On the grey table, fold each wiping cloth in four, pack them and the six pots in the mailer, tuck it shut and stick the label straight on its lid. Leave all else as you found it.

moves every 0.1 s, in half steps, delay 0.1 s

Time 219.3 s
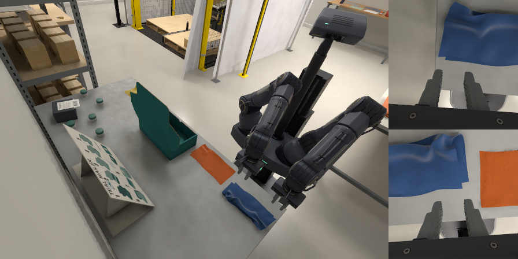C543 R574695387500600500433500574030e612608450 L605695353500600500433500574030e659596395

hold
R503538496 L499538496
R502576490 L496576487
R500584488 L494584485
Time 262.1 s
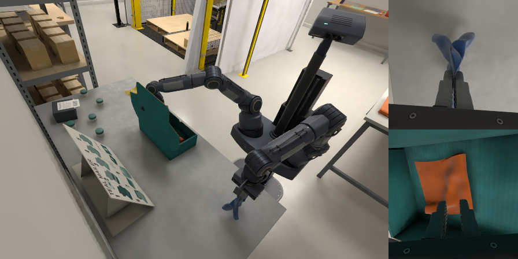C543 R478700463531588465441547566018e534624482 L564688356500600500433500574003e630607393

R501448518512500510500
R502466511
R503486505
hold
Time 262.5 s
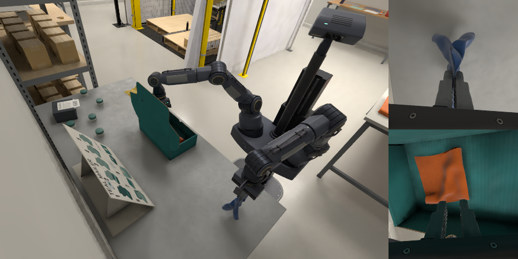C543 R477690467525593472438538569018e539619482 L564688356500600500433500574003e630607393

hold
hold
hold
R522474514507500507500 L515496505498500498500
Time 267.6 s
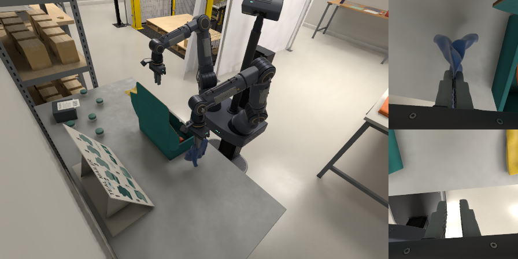C543 R457675536500600500434500575018e517595581 L520684417509599489434514574003e580597455

hold
hold
hold
hold
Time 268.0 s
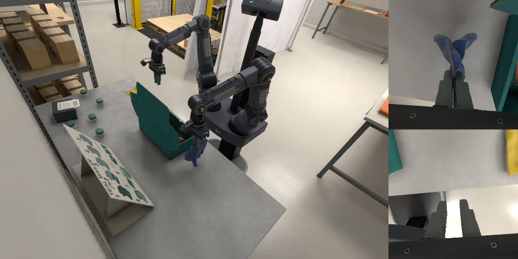C543 R457675536500600500434500575018e517595581 L520684417510599489434514574003e580597455

hold
hold
hold
hold
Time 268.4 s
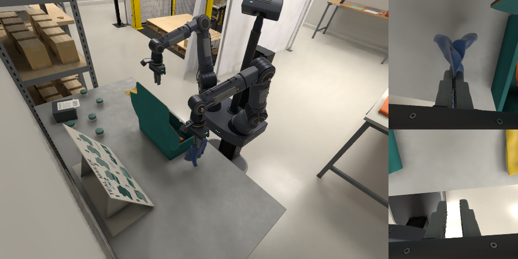C543 R457675536500600500434500575018e517595581 L520684417510599489434514574003e580597455

hold
hold
hold
hold
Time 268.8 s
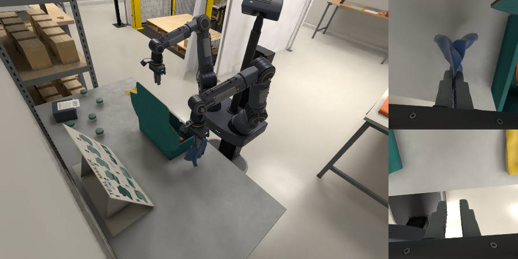C543 R457675536500600500434500575018e517595581 L520684417510599489434514574003e580597455

hold
hold
hold
hold
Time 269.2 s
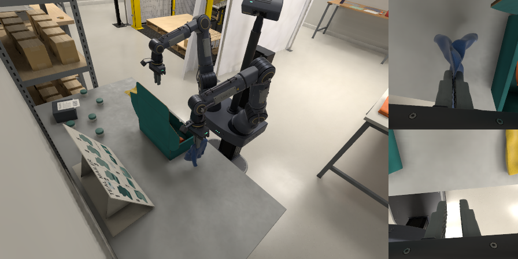C543 R457675536500600500434500575018e517595581 L520684417510599489434514574003e580597455

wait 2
L488498512496500497500
L473500526493500493500
L468500533489500490500
L468500531489500492500
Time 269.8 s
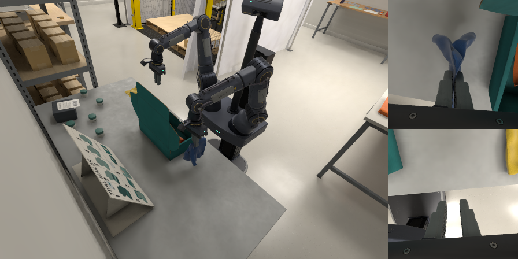C543 R457675536500600500434500575018e517595581 L517684419512598487435517574003e577598456

L471502530491500492500
L471502528491500492500
L471504528489500492500
L473502528489498492500
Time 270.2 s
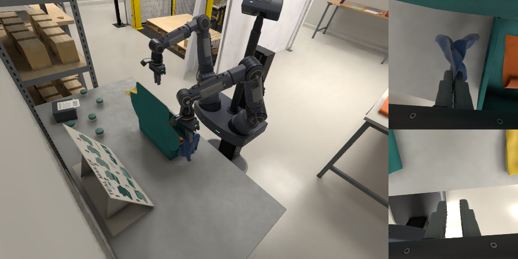C543 R457675536500600500434500575018e517595581 L510684425518596480436527572003e569600461

L475504528491498492500
L475504526491500492500
L475506526491500492500
L475508526491500492500
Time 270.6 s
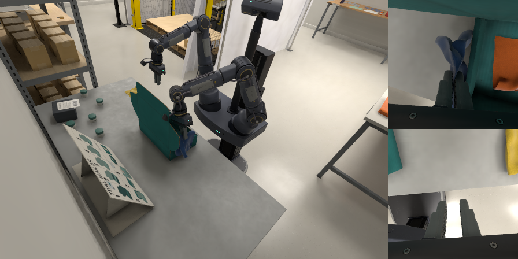C543 R457675536500600500434500575018e517595581 L504685431524594474437535569003e561603466

L477510527493500493500
L478512525493500495500
L480514525493500495500
L480516525491500492500
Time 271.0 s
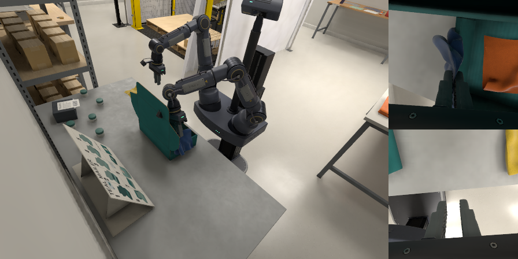C543 R457675536500600500434500575018e517595581 L498687437529591469439542567003e554607470

L480520525493500493500
L482520521493500495500
L491512515
hold
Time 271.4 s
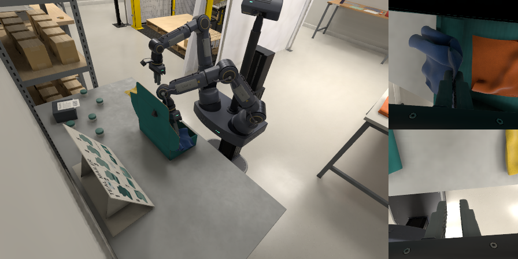C543 R457675536500600500434500575018e517595581 L494692442533587464441549564003e547612475

L504498501500500500500
L502498498
hold
hold
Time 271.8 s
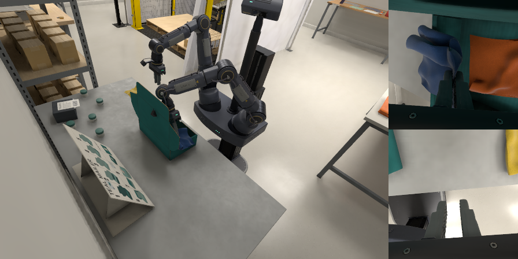C543 R457675536500600500434500575018e517595581 L493692442533587463442550564003e546613475

hold
L494504509498500498500
L485508520
L482512525496500497500
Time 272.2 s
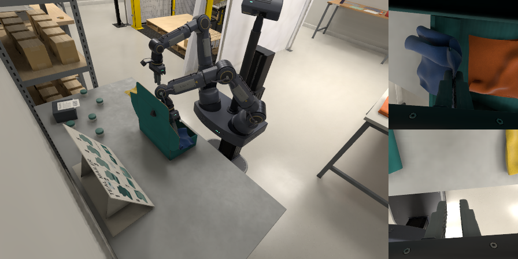C543 R457675536500600500434500575018e517595581 L492693444534586463442551564003e545613476

L484514524
L484516522496500497500
L485516520
L486518520498500498500
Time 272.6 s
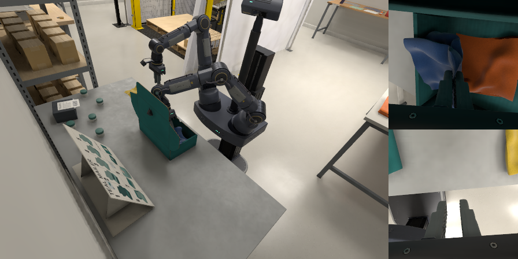C543 R457675536500600500434500575018e517595581 L488696448536585461443553562003e541618479

L487520518
L489524516498500500500
L489526516
L491526515
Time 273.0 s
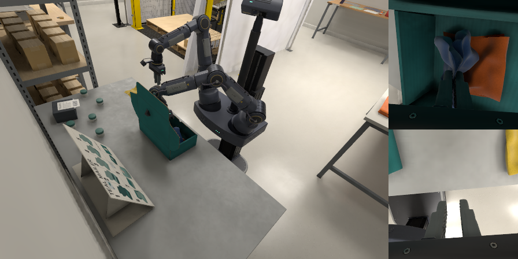C543 R457675536500600500434500575018e517595581 L485701452537584460443554562003e537623481

L492526513
L494524509
L497524506
L500514502
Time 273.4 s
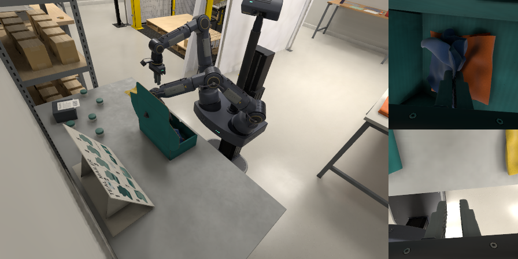C543 R457675536500600500434500575018e517595581 L483706455537584460443554562003e534627483

hold
hold
L502498500500500500515
hold
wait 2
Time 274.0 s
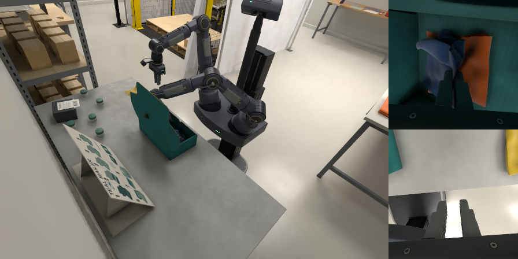C543 R457675536500600500434500575018e517595581 L482708455537584460443554562003e533628483

hold
hold
hold
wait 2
L492492509
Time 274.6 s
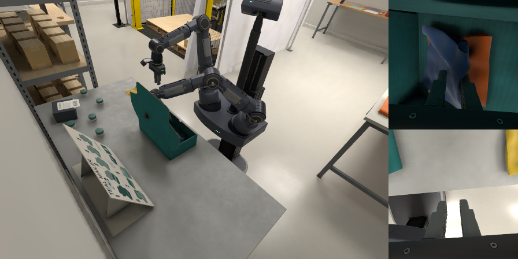C543 R457675536500600500434500575018e517595581 L482708455537584460443554562018e533628483

L485486518
L485480520
L487476516
L494474513504500503500
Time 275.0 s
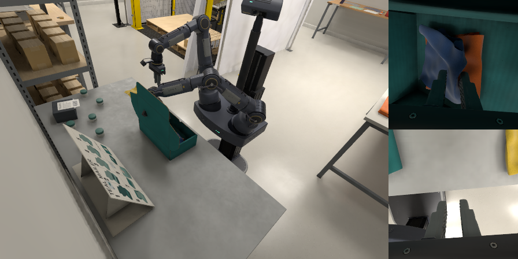C543 R457675536500600500434500575018e517595581 L480705458537584460443554562018e532629484

L500472512509502508500
L506466511512502512500
L508462512516500515500
L512454512519498517500
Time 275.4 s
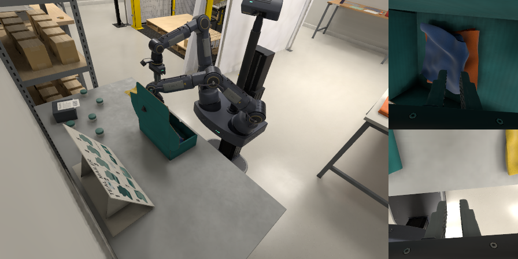C543 R457675536500600500434500575018e517595581 L479700460533587464441549565018e535625483

L516450511519500517500
L520446512517500517500
L523448510516500515500
L517462507511500510500
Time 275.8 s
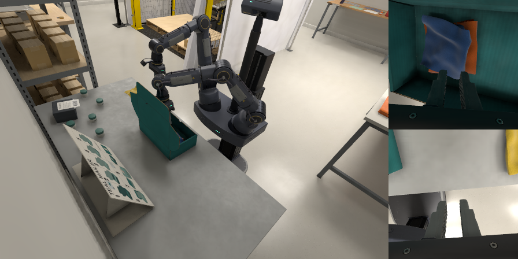C543 R457675536500600500434500575018e517595581 L481690463521595476436532570018e545614479

hold
hold
hold
hold
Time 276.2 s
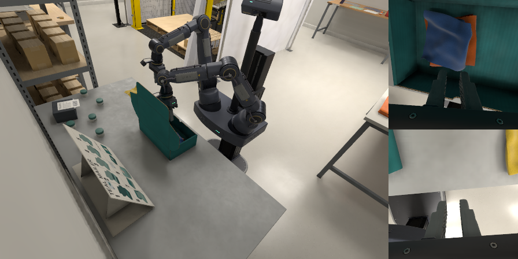C543 R457675536500600500434500575018e517595581 L483685464517597480435526571018e549609477

hold
hold
L502498498
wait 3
R484512511500500500520 L527486482509500508500
R462526522 L552472466516500513500
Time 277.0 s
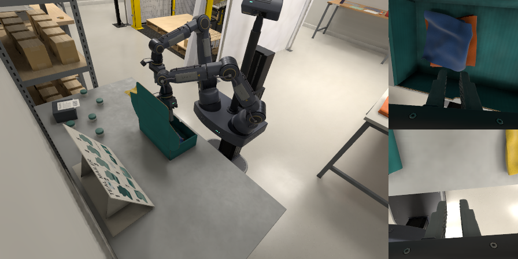C543 R457676536501600499434501575018e517595581 L483685463517597481435526572018e549610477

R453532525 L567466454519500517500
R451534526 L562472458518500515500
R451534528500498502500 L560478459518500515500
R451534526 L562486458518500515500
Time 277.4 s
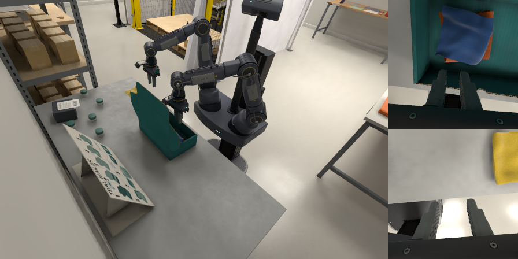C543 R446683542501600500434501575038e516592559 L496679454505600494433508574018e566600467

R453532527 L567492454516500515500
R451532526 L567496454514500513500
R451534526 L567498454514500513500
R451534526 L565498452514500513500
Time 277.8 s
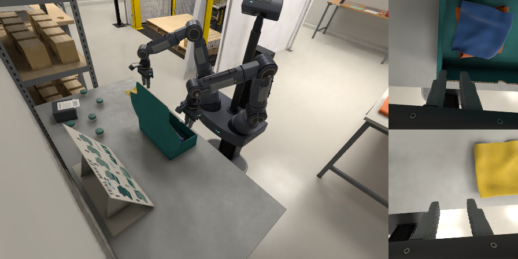C543 R435690547500600500433500574038e506595550 L509678445495600505433493574018e583595459

R453532527 L565498452514500513500
R455530525 L565498454512500510500
R471520515 L541500472509500508500
L518500491
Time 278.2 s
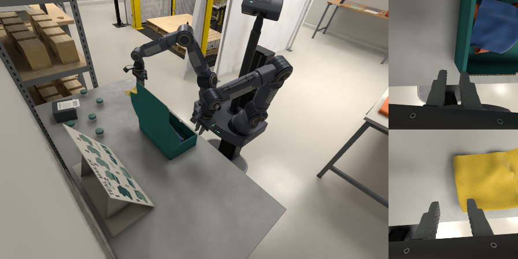C543 R426697552500600500433500574038e495601545 L522678435486598515434480573018e598594455

R500498502
hold
R502498500500498500500
hold
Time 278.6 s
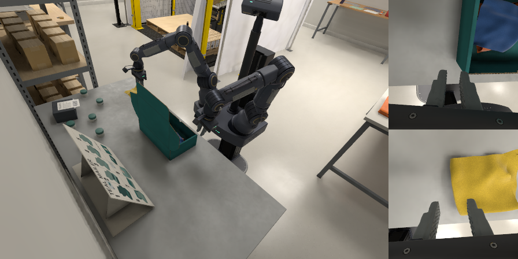C543 R425698552500600500433500574038e494602545 L523678435485598516434479572018e599594455

L500498500
L500498502
hold
hold
